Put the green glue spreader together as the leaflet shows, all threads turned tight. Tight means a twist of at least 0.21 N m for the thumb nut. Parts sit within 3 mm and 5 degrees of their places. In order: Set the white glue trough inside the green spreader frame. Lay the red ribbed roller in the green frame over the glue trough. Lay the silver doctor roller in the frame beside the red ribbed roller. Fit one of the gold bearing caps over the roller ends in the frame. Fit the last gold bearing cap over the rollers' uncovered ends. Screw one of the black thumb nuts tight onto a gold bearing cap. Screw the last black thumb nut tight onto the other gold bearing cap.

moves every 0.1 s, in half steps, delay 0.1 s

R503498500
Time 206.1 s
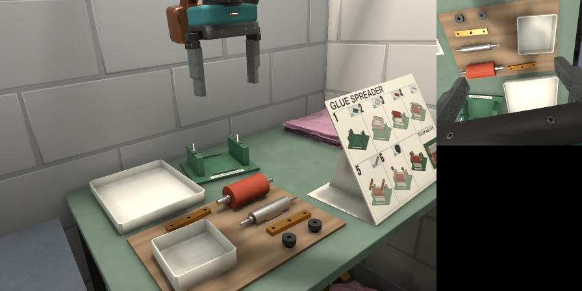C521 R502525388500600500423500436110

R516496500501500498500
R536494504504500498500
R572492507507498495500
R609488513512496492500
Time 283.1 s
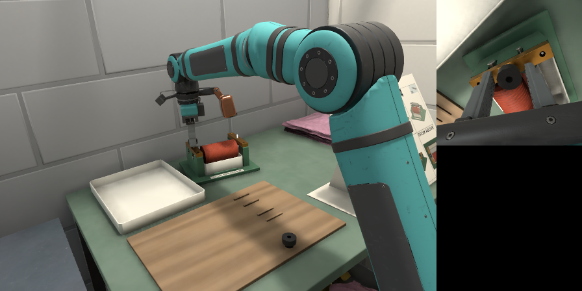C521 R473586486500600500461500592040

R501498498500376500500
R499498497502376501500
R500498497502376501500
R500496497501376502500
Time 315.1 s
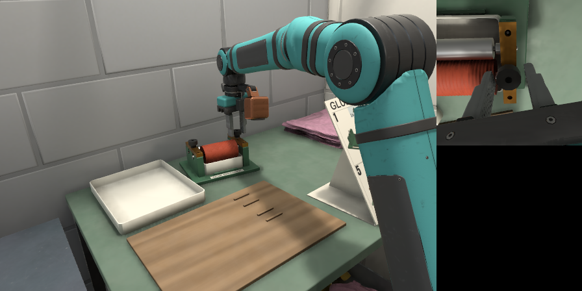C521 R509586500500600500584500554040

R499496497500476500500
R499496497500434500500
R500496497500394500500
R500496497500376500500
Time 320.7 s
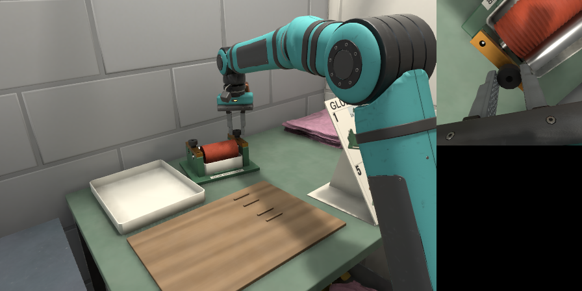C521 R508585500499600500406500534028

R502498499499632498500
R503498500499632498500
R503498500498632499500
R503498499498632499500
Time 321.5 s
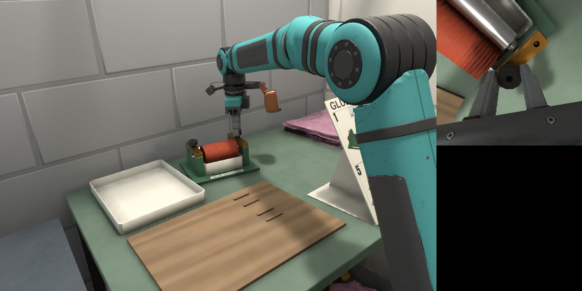C521 R508586500500600500549500587028

R502498499498606501500
R502498499500564500500
hold
hold
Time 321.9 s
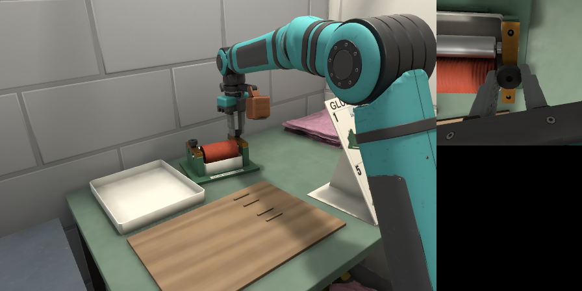C521 R508586500500600500584500555028

R503498499500502500500
hold
R503498499500502500512
hold
R501498498
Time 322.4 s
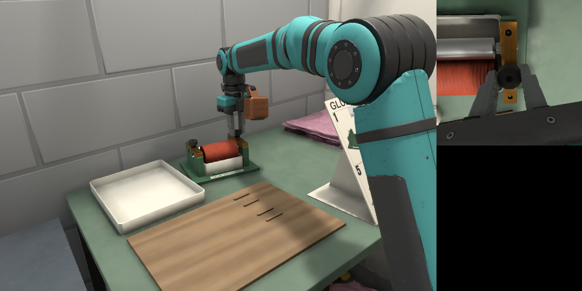C521 R508586500500600500584500554041

hold
R498496496500476500500
R499496497500432500500
R499496497500394500500
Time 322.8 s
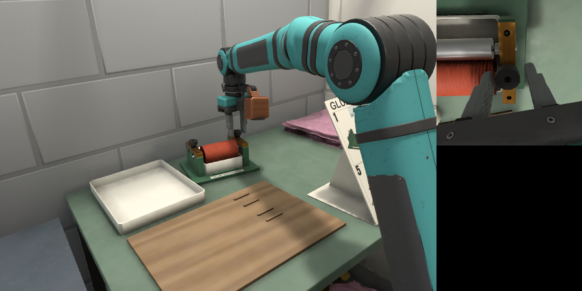C521 R508586500500600500579500561040

R500498497500376500500
R500498497500372500500
R501498497500370500500
R500496498502370500500
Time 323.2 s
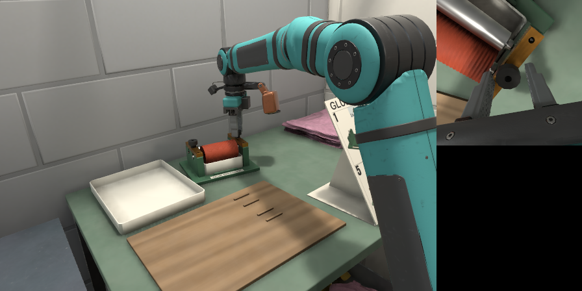C521 R509586500500600499505501600040

R500496498502372500500
R499496496502372500500
R501498496500372500500
R499498497500372500500
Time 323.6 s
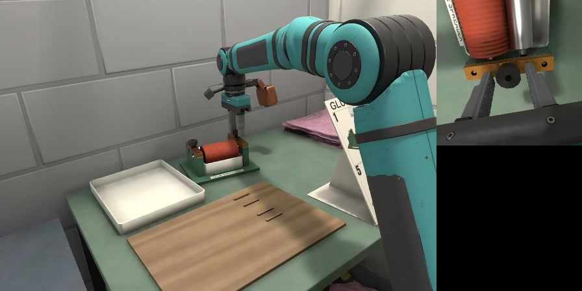C521 R508586500500600500431500572040

R500496497501372501500
R499496498501372502500
R501496497501370502500
R500498498500370500500
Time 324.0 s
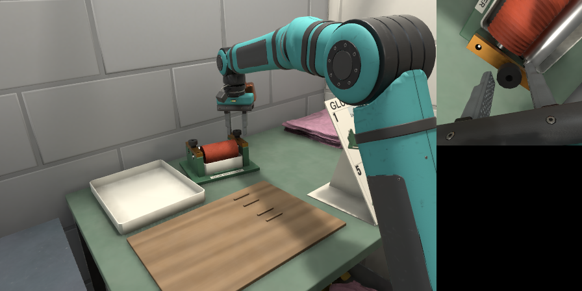C521 R508586500500600500400500499040

R500498498502372500500
R501496496502372500500
R502496496502372501500
R500496497500372500500
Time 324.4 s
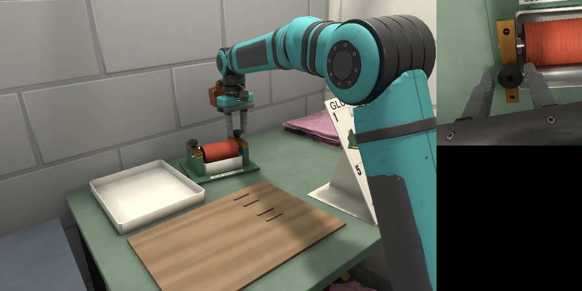C521 R509586500500600500425500434040

R499498499500372500500
R499498498498372501500
R501496497498372501500
R500496498500370500500
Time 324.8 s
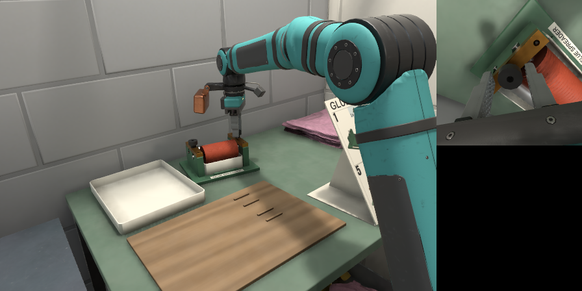C521 R508586500500600500496500400040

R500496498500370500500
R499498498500372500500
R499498497500372500500
R500498497500372500500
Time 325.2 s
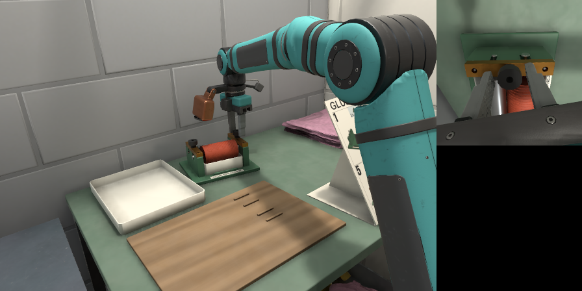C521 R508586500500600500577500436040

R500496497500372500500
R501496497500396500500
R499496498500438500500
hold
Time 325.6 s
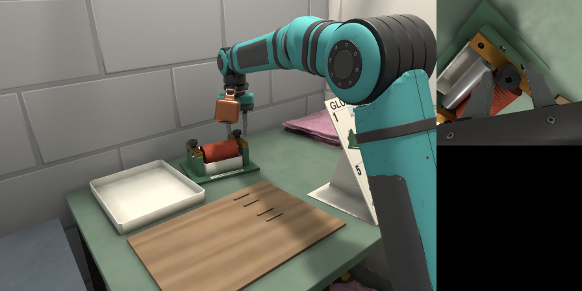C521 R509586500499600500600501497040

hold
R500498496500500500480
hold
hold
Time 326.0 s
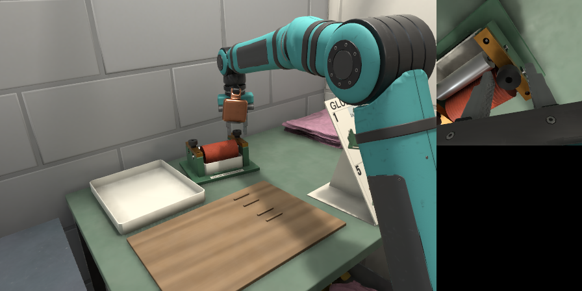C521 R508586500499600500600501499028

hold
R502496498500526498500
R502496498500568498493
R502496498500606500500
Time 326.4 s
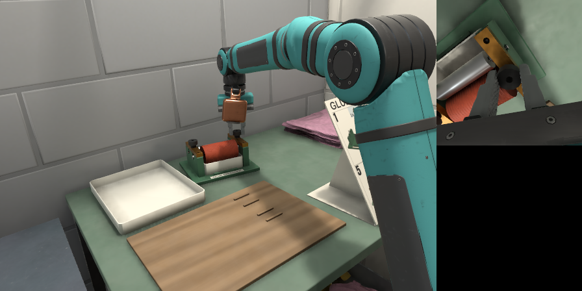C521 R508586500500600500600500491027

R502498498500624500500
R501498497500630500500
R501498497499630498500
R500498497499630499500
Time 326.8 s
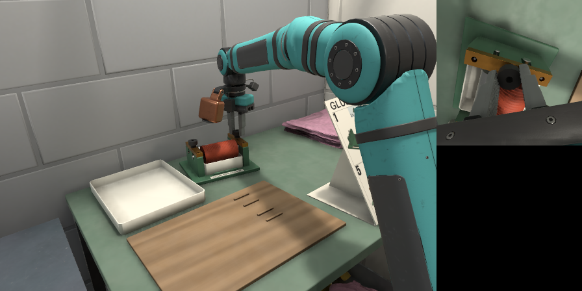C521 R508586500500600500557500418027

R501498498500630500500
R501498498500630500500
R500498498500630500500
R500498500500628500500
